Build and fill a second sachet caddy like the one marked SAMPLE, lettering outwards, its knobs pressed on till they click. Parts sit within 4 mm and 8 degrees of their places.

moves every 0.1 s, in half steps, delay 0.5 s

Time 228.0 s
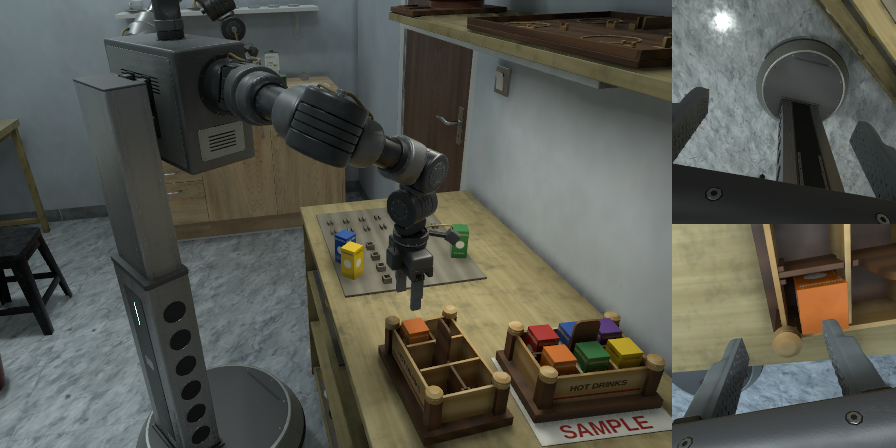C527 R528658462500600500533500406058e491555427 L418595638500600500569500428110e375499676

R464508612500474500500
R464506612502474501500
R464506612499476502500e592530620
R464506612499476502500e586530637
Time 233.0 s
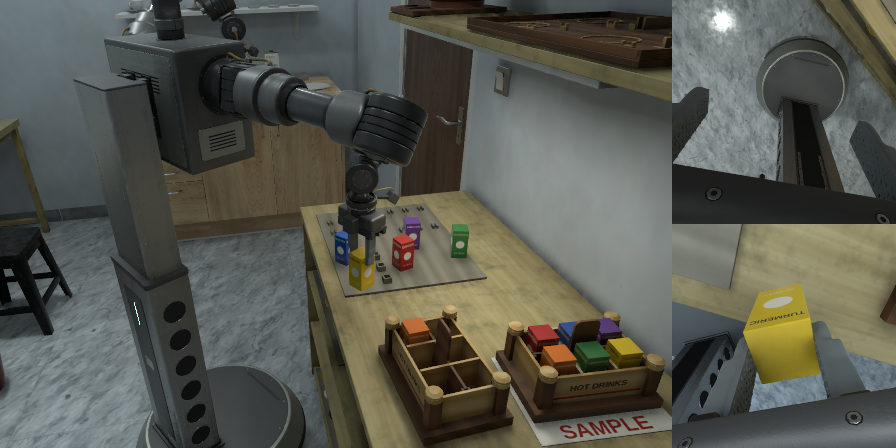C527 R506656497500600501566501425042e515562445 L418595638500600500569500428110e375499676

R525482384498518499500e418472474
R531494386500518500500e438488483
R541500387500518500500e463492492
R550502390498518499500e488496498
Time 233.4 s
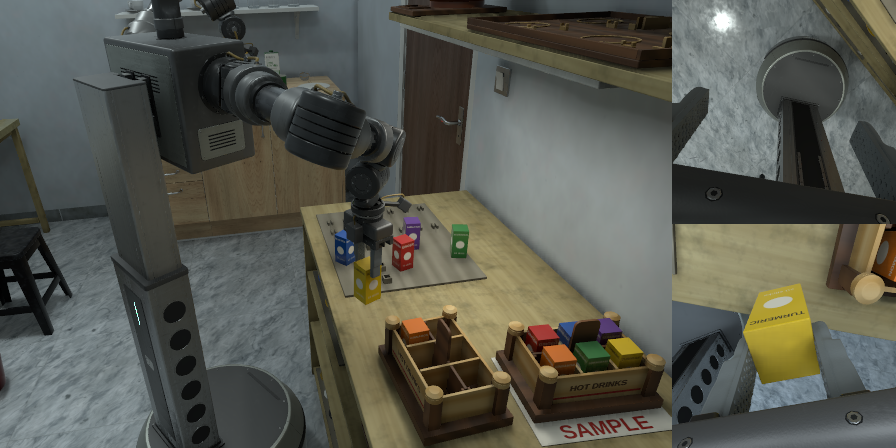C527 R509650475500600501556501417042e490556426 L418595638500600500569500428110e375498677

R563502397498518499500e506502500
R569502403498518499500
R575502409498518499500
R578502419498518499500
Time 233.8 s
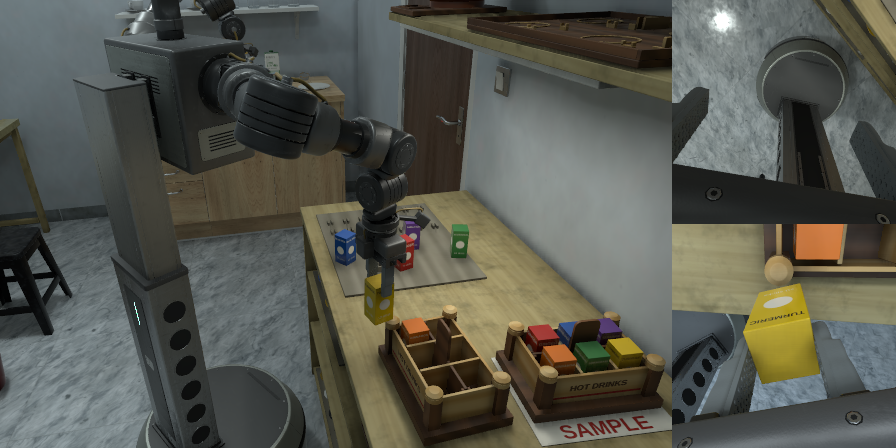C527 R514647452500600501546501411042e473549420 L417595638500600500569500428110e375499676

R571506433498516499500
R555518451498510499500e549520517
R533526471498506499500
R515528486
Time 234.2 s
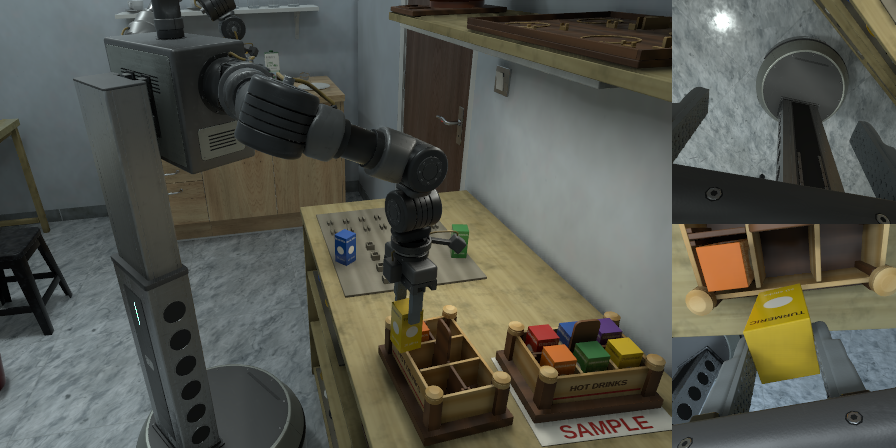C527 R526647432499600501534501406042e473549420 L418595638500600500569500428110e375498677

R505518498
R500508500
hold
hold
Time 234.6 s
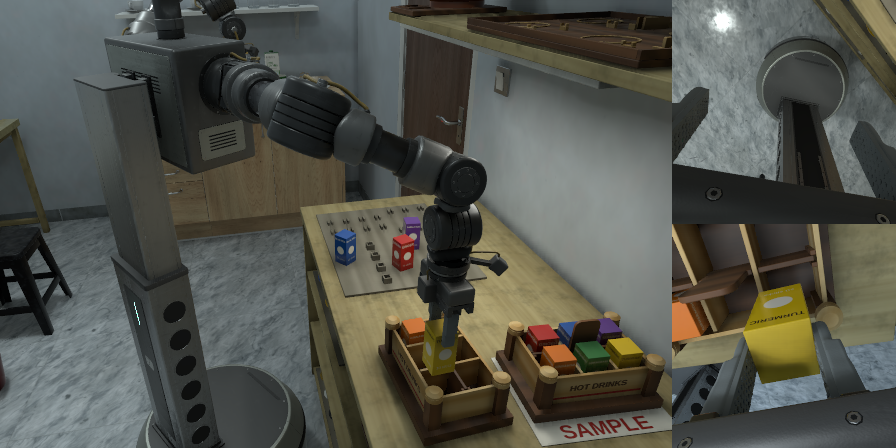C527 R538650420499600500526500403042e484551423 L418595638500600500569500428110e375499677

R499500502
hold
R501506503
R501510503
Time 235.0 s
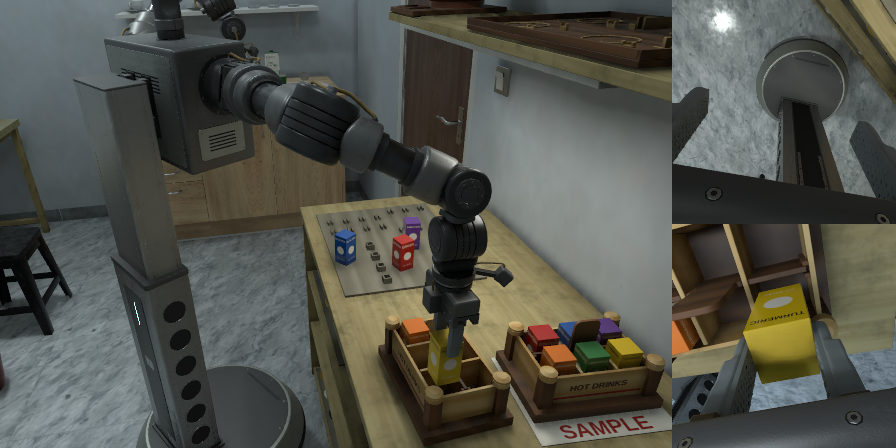C527 R540653419500600500525500403042e487553425 L418595638500600500569500428110e375499676

R501518503
R499524502
R499534502
R500538500
R500542500
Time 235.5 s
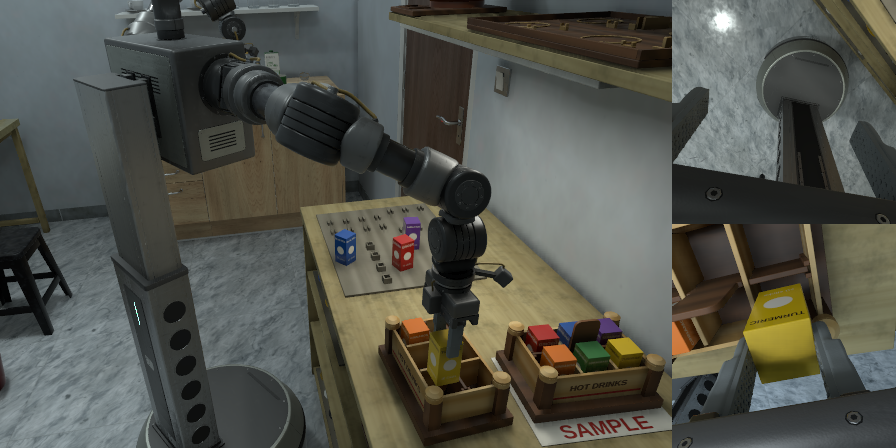C527 R540654419500600500525500403042e487553425 L418595638500600500569500428110e375499676

R500542500
R500544500e514524507
R498544499
R498534499
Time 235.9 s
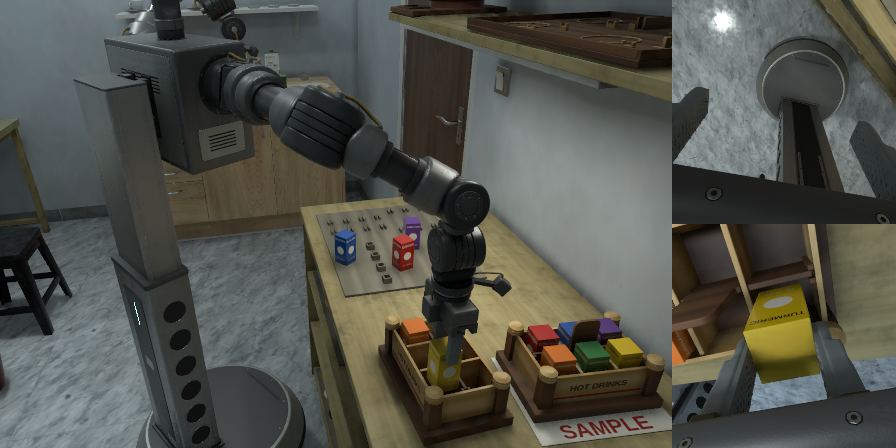C527 R540659420500600500525500403042e488555425 L418595638500600500569500428110e375499676

R498522499
R500510500501500498500
hold
hold
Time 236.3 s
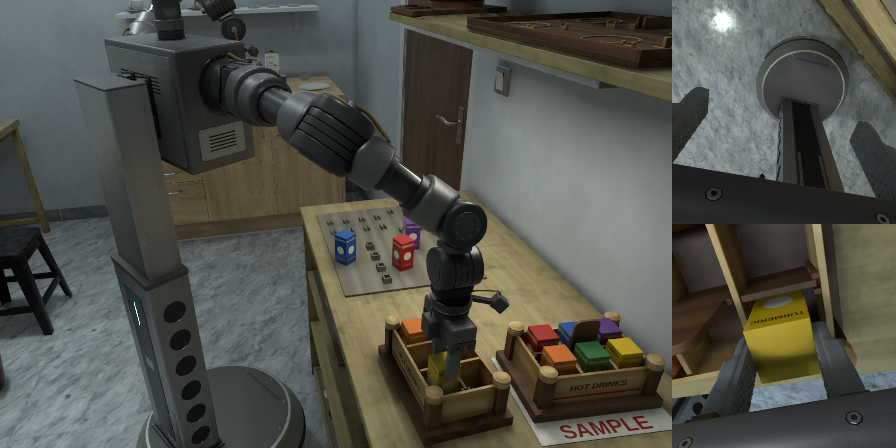C527 R540668419500600500525500403042e492559427 L418595638500600500569500428110e375499676

hold
R500500500500500500511
hold
hold
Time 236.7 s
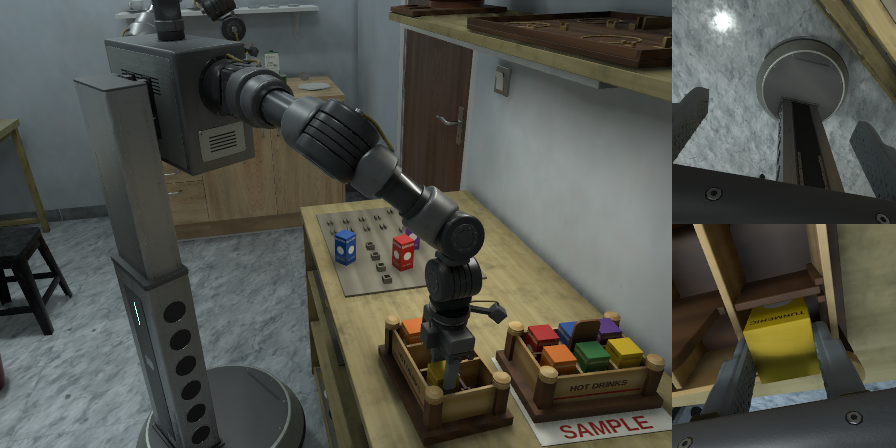C527 R540672419500600500525500403042e494561428 L418595638500600500569500428110e375499676

hold
R499498502
R499486502
R500470500
R500446500
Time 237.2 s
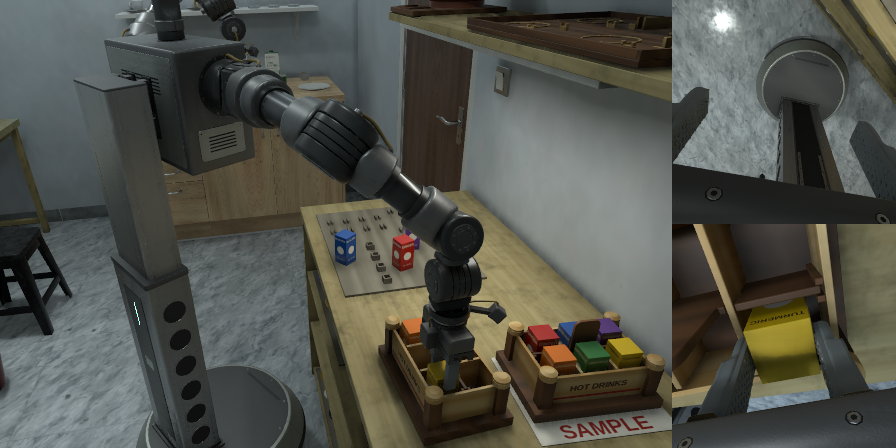C527 R540672419500600500525500403052e493561428 L418595638500600500569500428110e375499676

R499430502
R495428509
R492442525499500502505e473478487
R484468552499498502500e478492490
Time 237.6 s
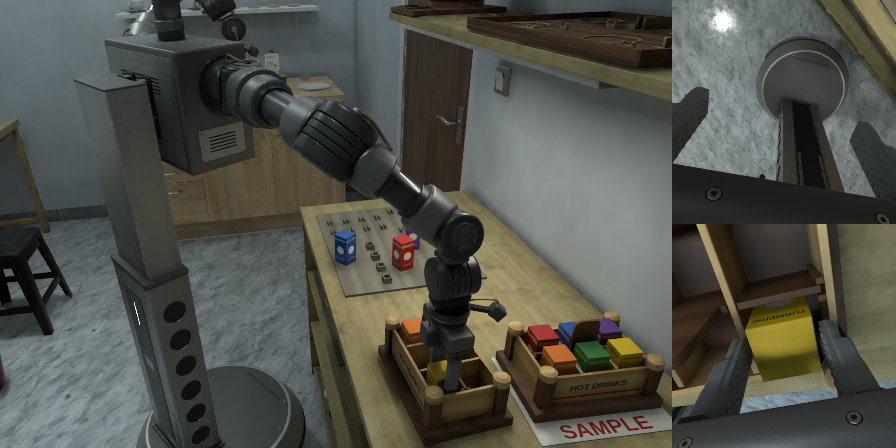C527 R540671419500600500525500403053e493561428 L418595638500600500569500428110e375499676

R480490578500496500500e480500491
R472504600500496500500e486502493
R468504612502496501500e496506499
R464506619502494501500e509508505
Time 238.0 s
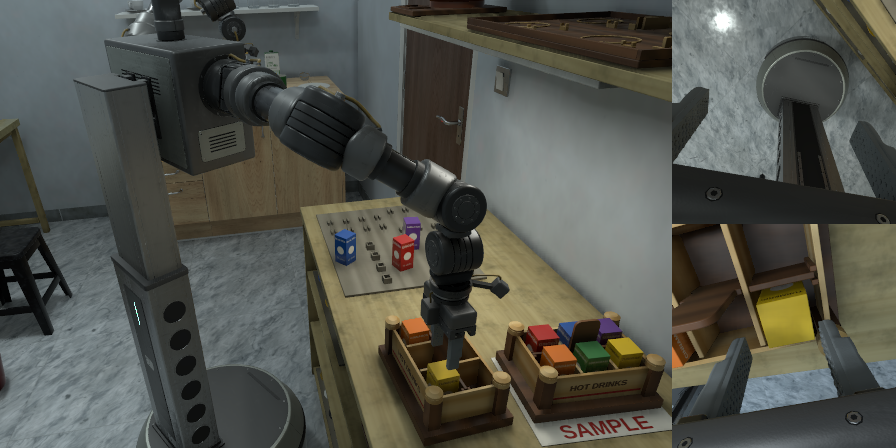C527 R539658420501600500525500403053e488555425 L418595638500600500569500428110e375499676

R464506619502494501500e518510508
R463506621500494500500e531510515
R466506619500494500500e545512522
R466508617501494503500e554516527
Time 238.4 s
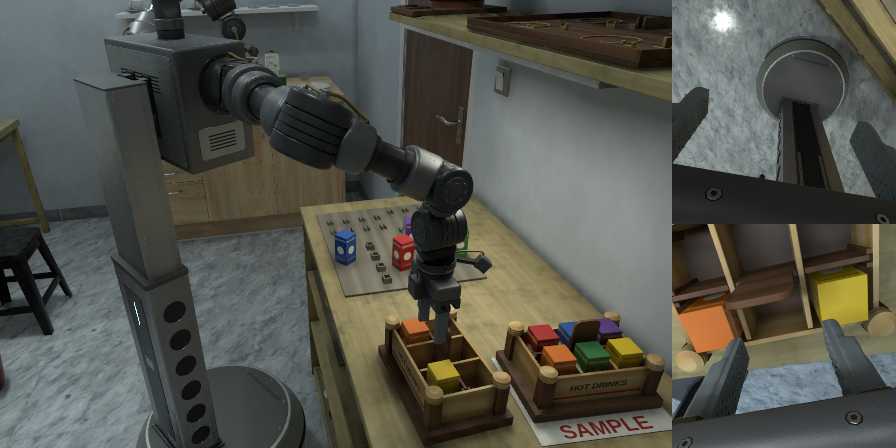C527 R535656436501600500527499404058e484554424 L418595638500600500569500428110e375499676

R466506619502494501500
R466506617502494501500
R466506619500494500500
R466508619499494502500
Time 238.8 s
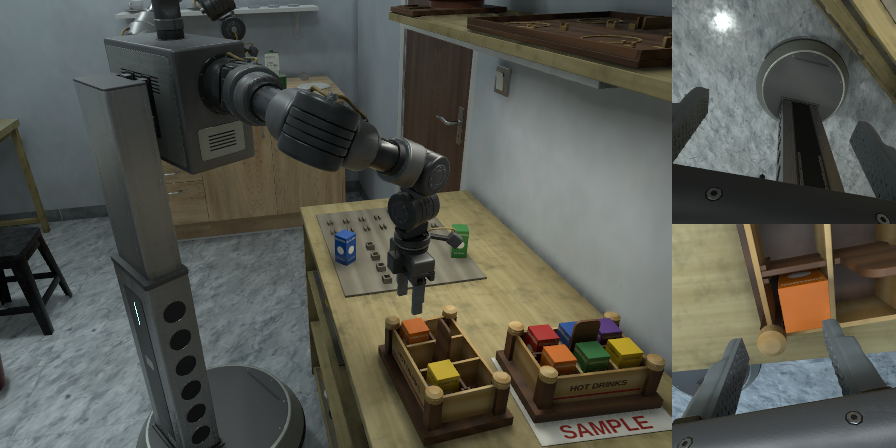C527 R528657459501600500531499405058e487556425 L418595638500600500569500428110e375499676

R466506619
R466506617502496501500
R468506618502494501500
R478506621500494500500e596526634
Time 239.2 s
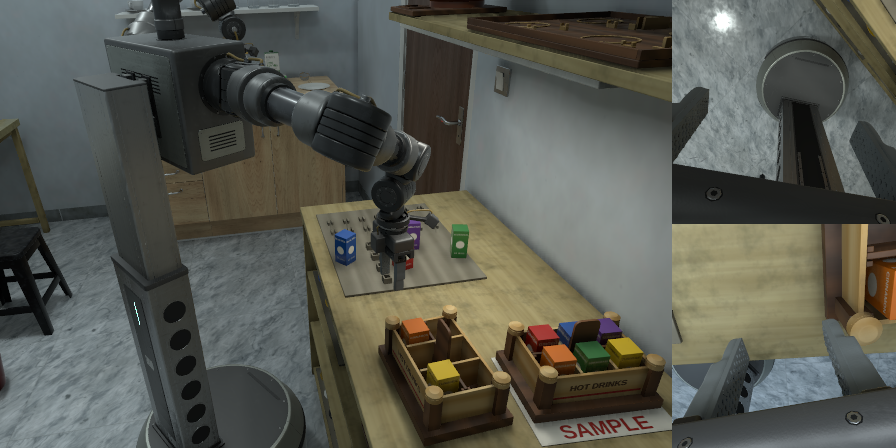C527 R521659482501600500535500406058e499558431 L418595638500600500569500428110e375499676

R490506621500494500500e585520641
R514506619500494500500
R535508615500494500500
R559506605500494500500
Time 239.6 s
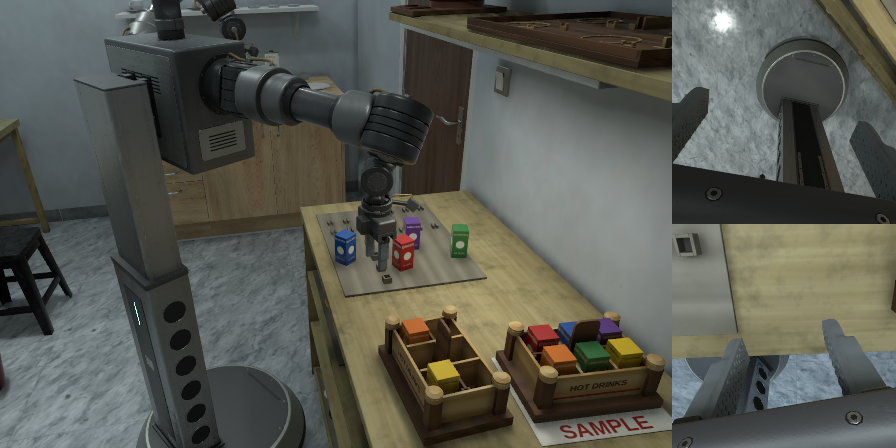C527 R514660505500600500537500407058e518563448 L418595638500600500569500428110e375499676

R575506589
R591506575502496501500e515492560
R591508563502494501500e511496548
R579514548e508500539
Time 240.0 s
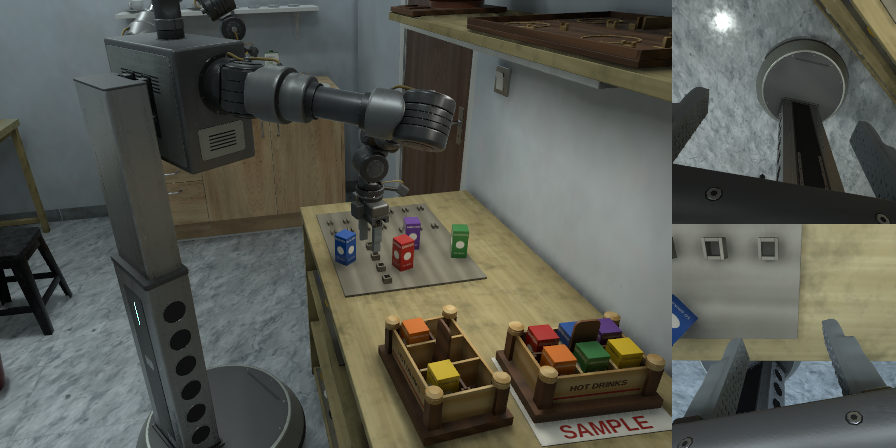C527 R514661528500600500541500409058e534567474 L418595639500600500569500428110e375499676

R555524531
R530530517501498498500
R511526506
R502516501
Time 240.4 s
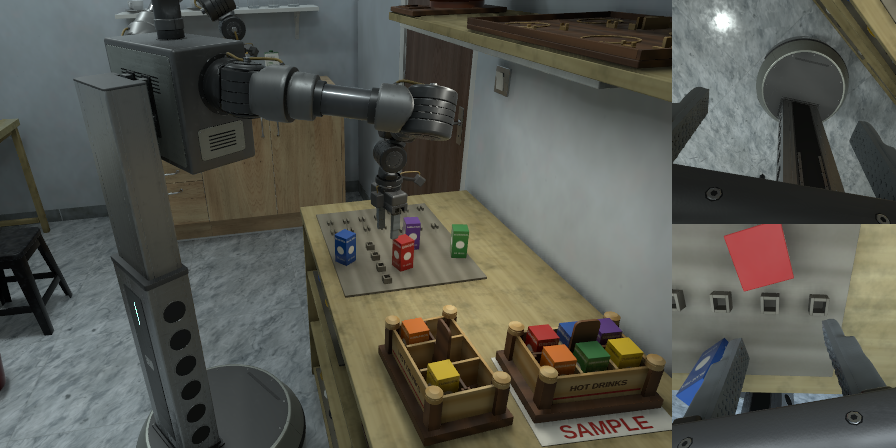C527 R528663545500600500544500410058e539568491 L418595638500600500569500428110e375499676

hold
hold
hold
R496510499
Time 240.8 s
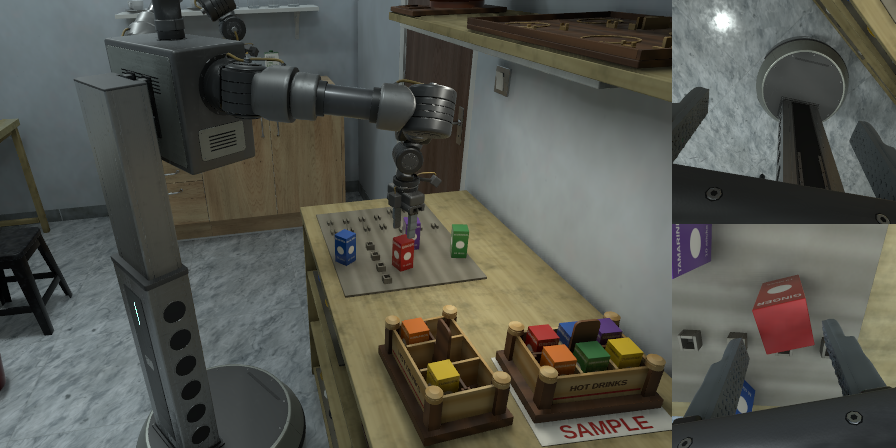C527 R538667551499600500546500411058e540569497 L418595639500600500569500428110e375499676

R497522497
R497534497
R500534500
R500528500
R500518500
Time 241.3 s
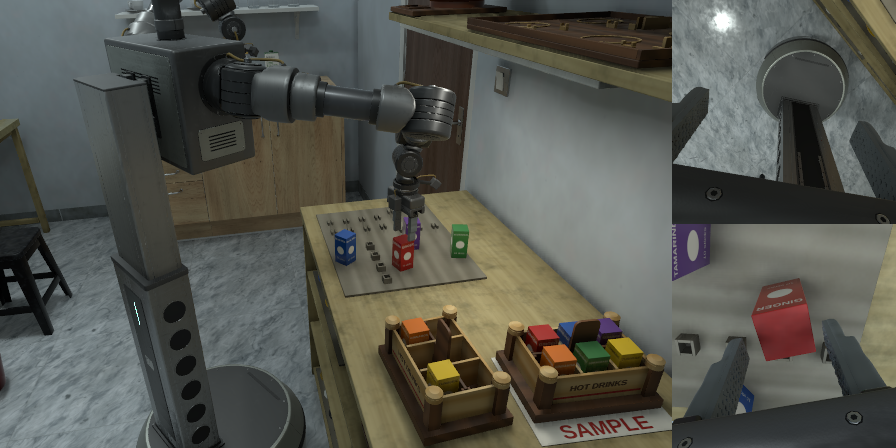C527 R538669551500600500546500411058e540570498 L418595638500600500569500428110e375499676

hold
hold
R500500500
R500500500500500500460
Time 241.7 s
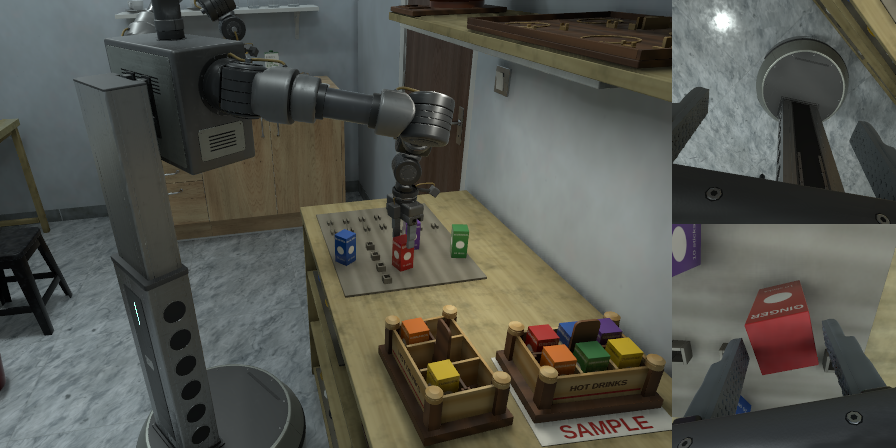C527 R538675551500600500546500411058e540573499 L418595638500600500569500428110e375499676

R500500500500500500460
R500500500500500500460
R500500500500500500460
R500500500500500500460
R500500500500500500490
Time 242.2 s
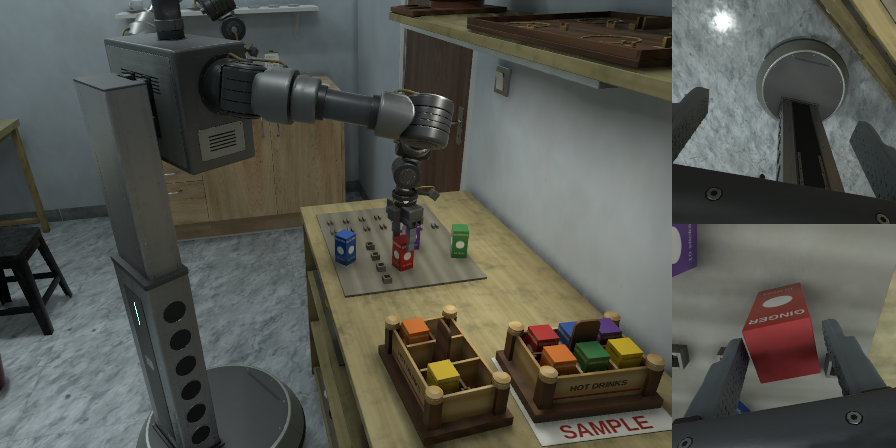C527 R538677551500600500546500411058e540575499 L418595638500600500569500428110e375499676

R500492500500500500490
R498480499500500500490
R499466489
R501456473500502500500
R504454446500504500500
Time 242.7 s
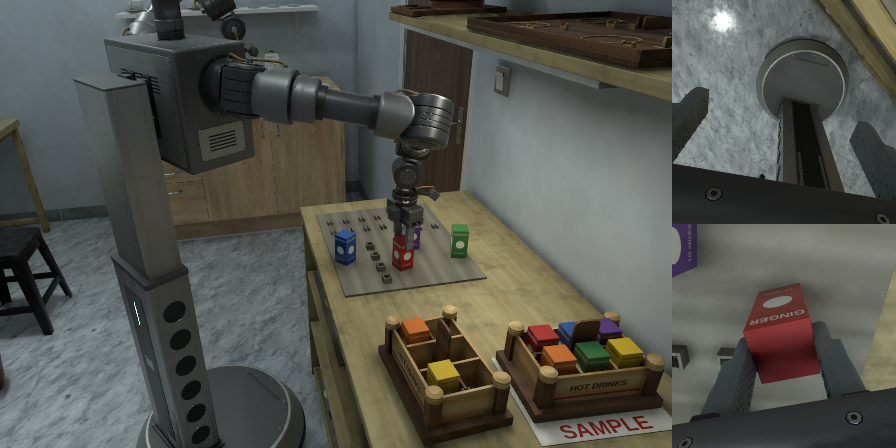C527 R538677551500600500546500411042e540575499 L418595638500600500569500428110e375499676

R507458418500506500500
R508464395500508500500
R509464387499508502500
R507464386499508502500
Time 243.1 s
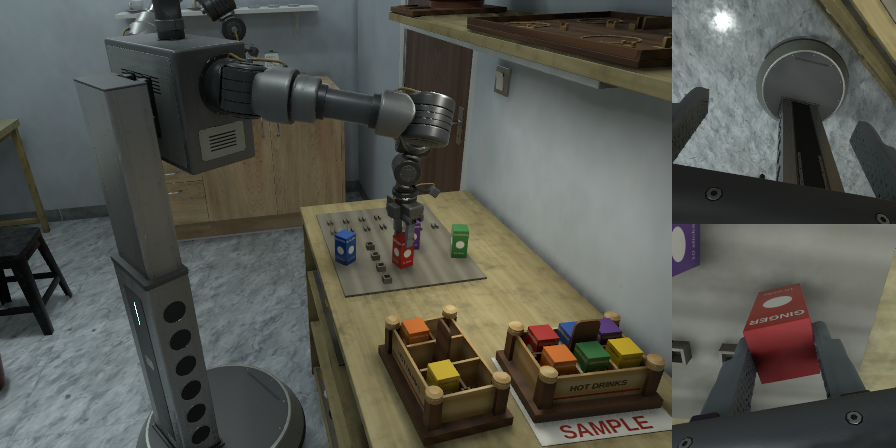C527 R538673550500600500546500411042e540573498 L418595639500600500569500428110e375499676

R509464387500508500500
R507464386500508500500
R508464384498508499500
R508464384498508499500
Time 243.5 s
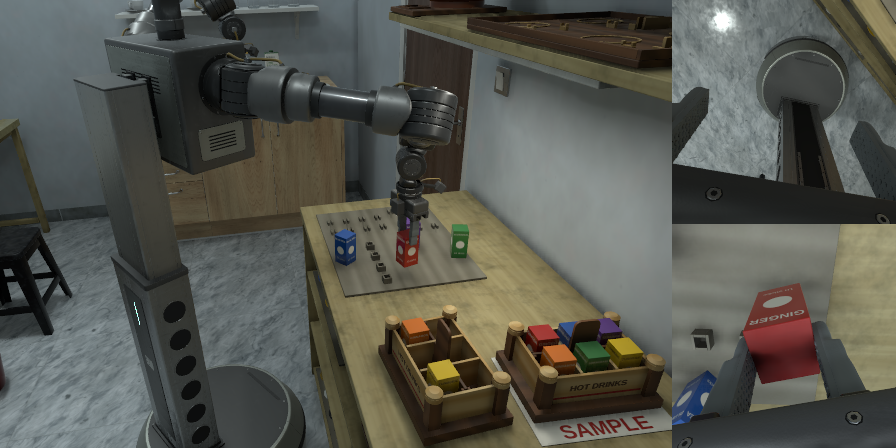C527 R539665536500600500543500410042e537568482 L418595639500600500569500428110e375499676

R509466387500508500500
R507466386500508500500
R508464384500508500500
R508470384498508499500
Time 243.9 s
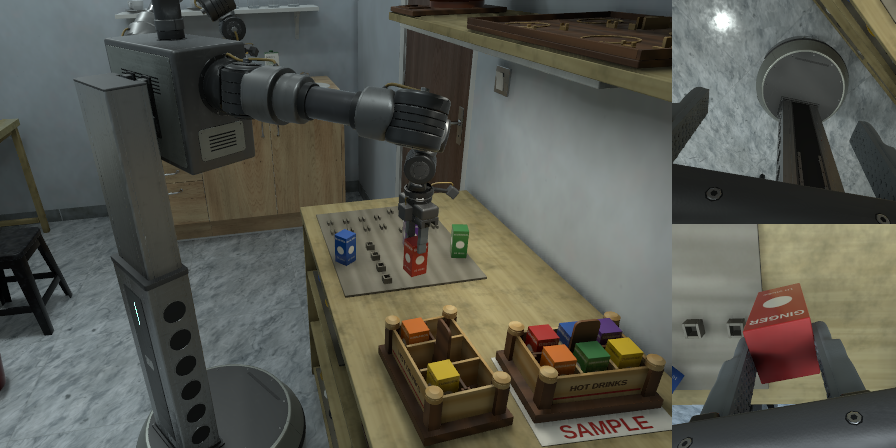C527 R541658514500600501538501408042e528563461 L418595638500600500569500428110e375499676

R508480384500510500500
R510488385500510500500e448472461 Le499500502
R510494391500508500500
R508504408498506499500
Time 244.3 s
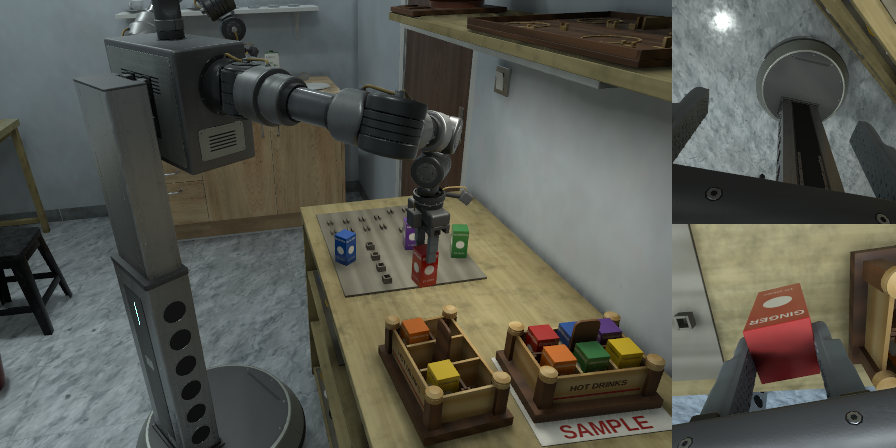C527 R543652492500600501533501406042e514560444 L418595638500600500569500428110e375499676

R506520434498504499500
R502530463
R501530484
R499520496
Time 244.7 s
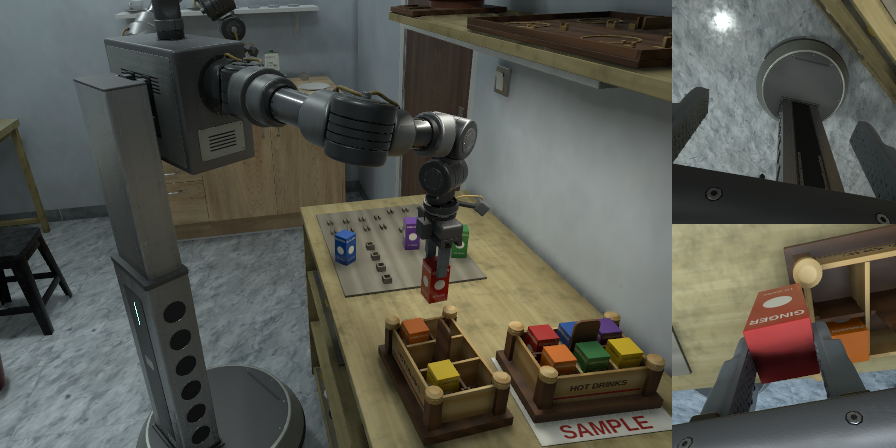C527 R545647470500600501527501404042e501558433 L418595638500600500569500428110e375499676

hold
hold
hold
hold
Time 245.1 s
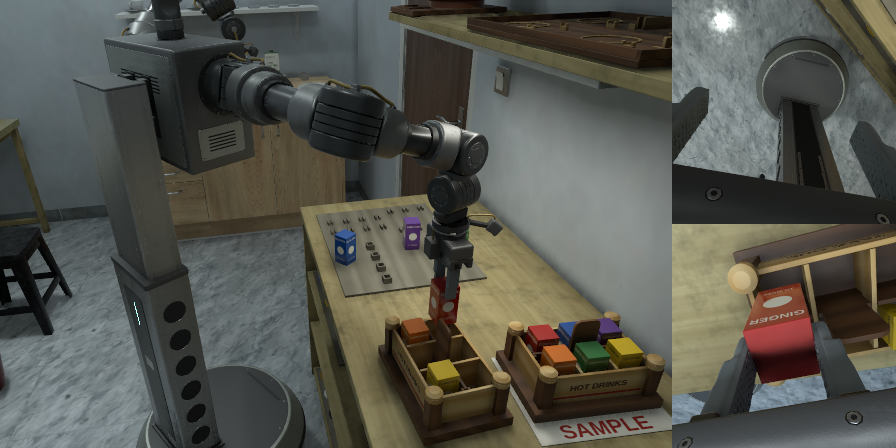C527 R546650455500600500525500403042e498555431 L418595638500600500569500428110e375499677

R501506503
R503512503
R501520503
R502524501
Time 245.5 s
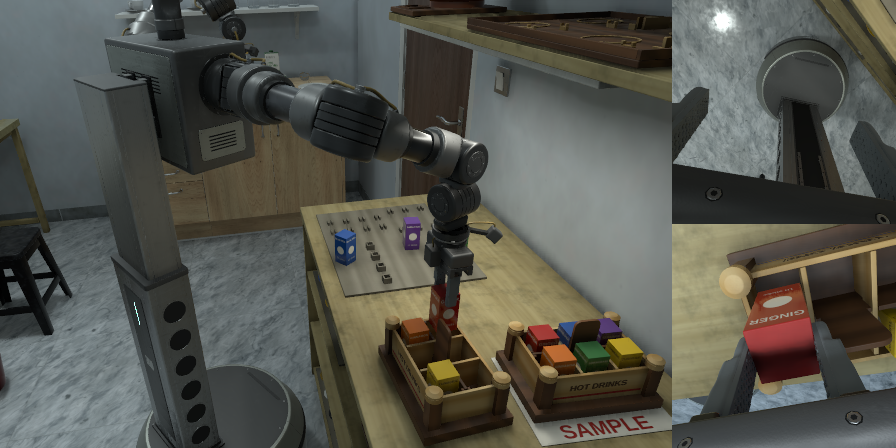C527 R546653455500600500525500403042e498555431 L418595638500600500569500428110e375499677

R500532500
R500538500
R498542499
R498544499
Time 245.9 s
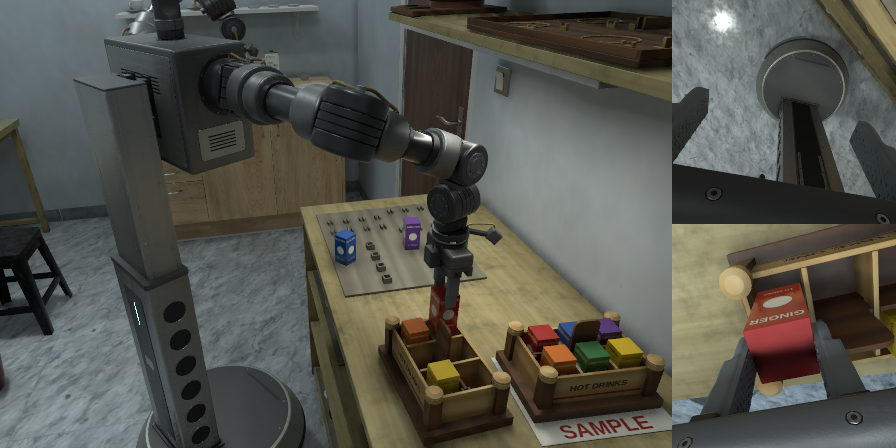C527 R546654455500600500525500403042e499555431 L418595638500600500569500428110e375499677

R499544502
R499544502
R500534500
R500524500
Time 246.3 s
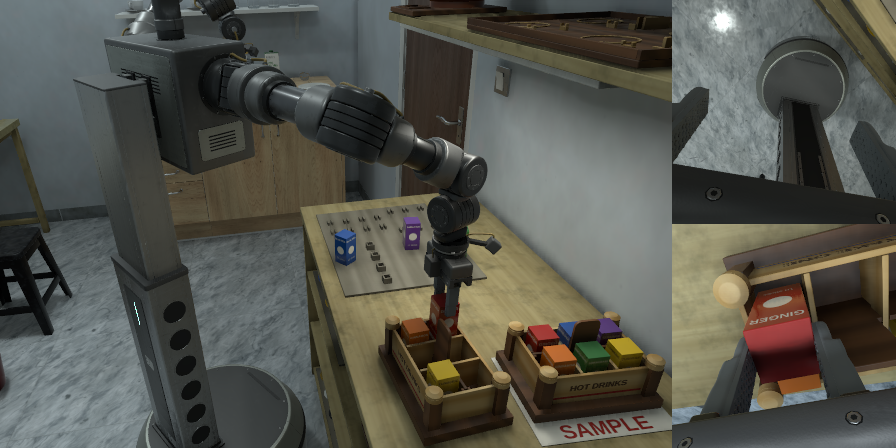C527 R547660455500600500525500403042e501556433 L418595638500600500569500428110e375499677

hold
hold
hold
R498500499500500500511
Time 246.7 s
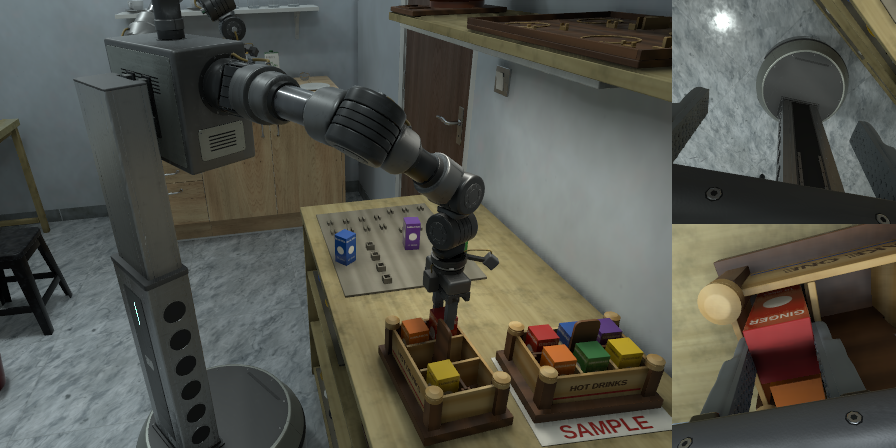C527 R546669455500600500525500403042e505558436 L418595638500600500569500428110e375499677

hold
hold
R500500500
R500498500
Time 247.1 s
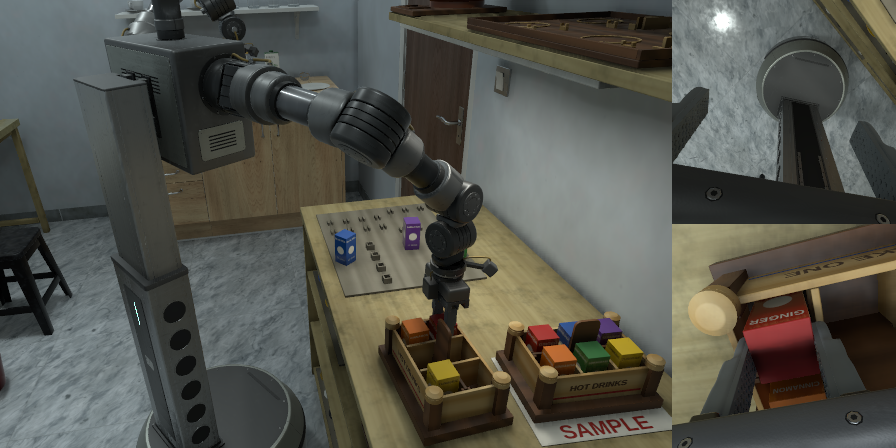C527 R546672455500600500525500403042e507559437 L418595638500600500569500428110e375499677

R500486500
R500470500
R500448500
R497434501e468492476
R496432507
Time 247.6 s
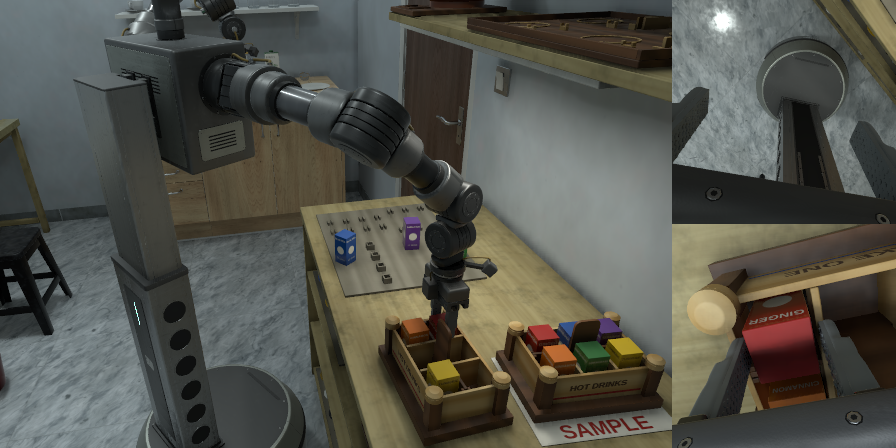C527 R546672455500600500525500403053e507559437 L418595638500600500569500428110e375499677

R492440516500498500505
R483462538500494500500
R474484563500490500500
R463502584499486502500
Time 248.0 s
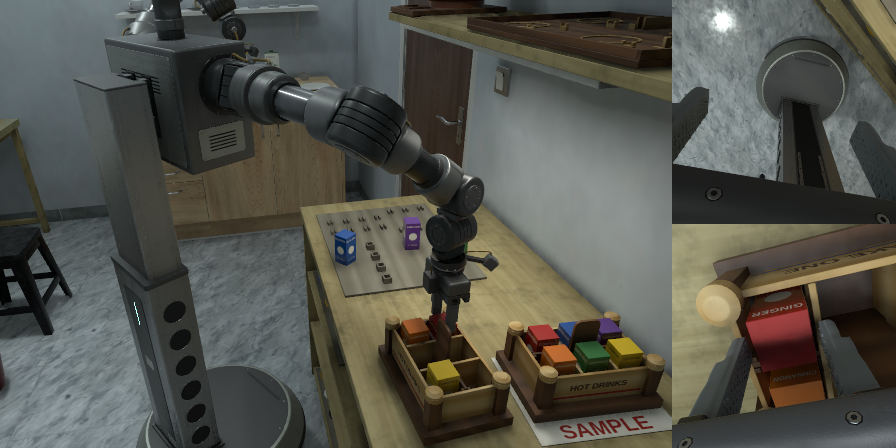C527 R547667455500600500525500403053e504557435 L418595638500600500569500428110e375499677

R456506599499484502500
R452508608500484500500
R452508608502484501500
R451508608502482501500
